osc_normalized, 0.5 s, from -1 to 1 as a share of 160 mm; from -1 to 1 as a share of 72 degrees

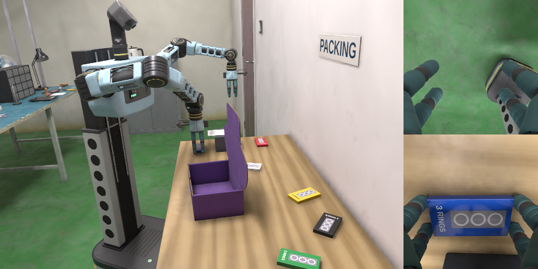R 356 80 21, 0 0 -100, -46 89 0, 91, tips 19 -54 132, 19 53 132, -19 53 132, -19 -54 132. L 349 589 163, -2 0 -100, 39 -92 -1, 69, tips 19 42 131, 19 -43 132, -19 -43 132, -19 43 132. Base. Camera 968 -1134 548, -41 85 -33, 91 41 -7

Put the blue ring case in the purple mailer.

[0.289, -0.540, 0.313, -0.001, 0.002, 0.009, -0.54, 0.000, 0.000, 0.000, 0.000, -0.006, 0.003, 0.000, 0.000, 0.000, 0.000, 0.007, 0.004, 0.599, -0.488, -0.279, 0.001, -0.003, 0.308, -0.15, 0.000, -0.006, -0.006, 0.000, 0.010, 0.000, 0.000, 0.010, 0.000, 0.000, -0.010, 0.000, 0.000, 0.000, 0.000]
